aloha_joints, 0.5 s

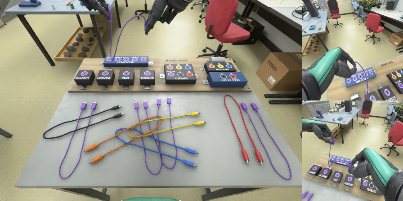R joints 111 37 -85 98 75 -58 81, 598 9 225, 3 55 -84, 100 -4 1, 2, tips 14 35 125, 16 59 127, 7 45 64, -10 43 57, -22 41 51. L joints 89 32 -46 63 74 -71 33, 713 158 224, 0 -54 -84, -100 0 0, 2, tips 14 -36 124, 16 -60 125, 7 -45 63, -10 -43 56, -22 -41 52. Torso joints 197. Base. Head 0 40. Camera 163 0 399, 64 0 -77, 0 -100 0
[1.558, 0.555, -0.810, 1.105, 1.284, -1.241, 0.572, 0.02, 0.014, -0.036, 0.124, 0.016, -0.060, 0.125, 0.007, -0.045, 0.063, -0.010, -0.043, 0.056, -0.022, -0.041, 0.052, 1.934, 0.649, -1.483, 1.703, 1.309, -1.010, 1.406, 0.02, 0.014, 0.035, 0.125, 0.016, 0.059, 0.127, 0.007, 0.045, 0.064, -0.010, 0.043, 0.057, -0.022, 0.041, 0.051, 0.197, 0.000, 0.000, 0.000, 0.000, 0.697]

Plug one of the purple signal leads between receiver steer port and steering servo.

[1.450, 0.585, -0.808, 1.166, 1.264, -1.166, 0.574, 0.00, 0.015, -0.042, 0.122, 0.017, -0.054, 0.123, 0.007, -0.045, 0.063, -0.010, -0.043, 0.056, -0.022, -0.041, 0.052, 1.856, 0.673, -1.515, 1.749, 1.211, -0.950, 1.453, 0.00, 0.017, 0.045, 0.121, 0.018, 0.049, 0.123, 0.006, 0.045, 0.063, -0.010, 0.043, 0.057, -0.021, 0.041, 0.052, 0.197, 0.000, 0.000, 0.000, 0.003, 0.695]
